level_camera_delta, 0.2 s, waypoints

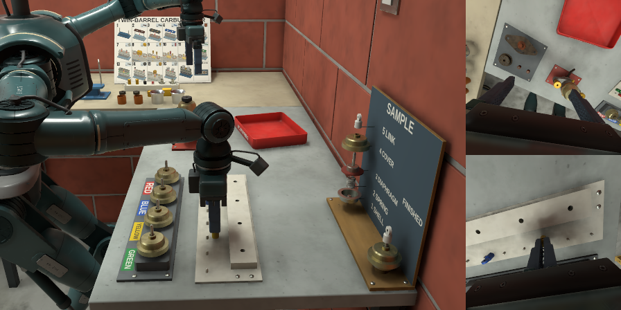R -34 467 715, 1 100 1, 2 1 -100, 4. L -119 299 1333, 0 100 0, 30 0 -96, 110. Base. Camera 504, 0 41 91, 100 0 0

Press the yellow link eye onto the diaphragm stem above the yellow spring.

R495479500500521500496 L500500500 B500500500
